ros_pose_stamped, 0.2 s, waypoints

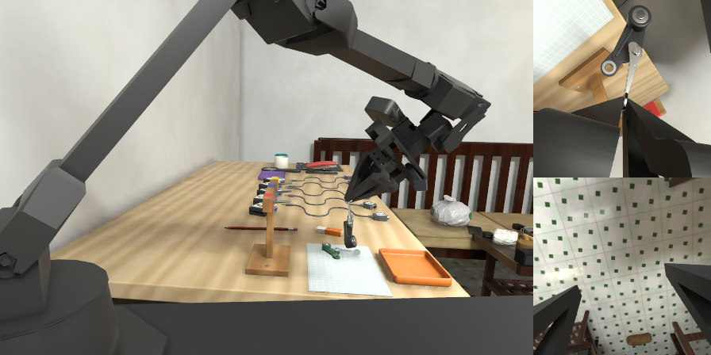R 397 -469 253, 5 4 -100, 7 100 4, 66. L 312 126 155, 21 69 -69, -53 67 52, 1. Camera -215 302 278, 98 -8 -18, -8 -100 2
right_pose: {position: {x: 0.3967, y: -0.4691, z: 0.2528}, orientation: {x: 0.037, y: 0.999, z: 0.020, w: 0.024}}
right_gripper: {position: 0.0660}
left_pose: {position: {x: 0.3116, y: 0.1255, z: 0.1555}, orientation: {x: -0.219, y: 0.892, z: 0.340, w: 0.201}}
left_gripper: {position: 0.0014}

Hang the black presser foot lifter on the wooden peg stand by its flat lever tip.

right_pose: {position: {x: 0.3967, y: -0.4691, z: 0.2528}, orientation: {x: 0.037, y: 0.999, z: 0.019, w: 0.024}}
left_pose: {position: {x: 0.3082, y: 0.1364, z: 0.1668}, orientation: {x: -0.345, y: 0.839, z: 0.326, w: 0.265}}
left_gripper: {position: 0.0000}
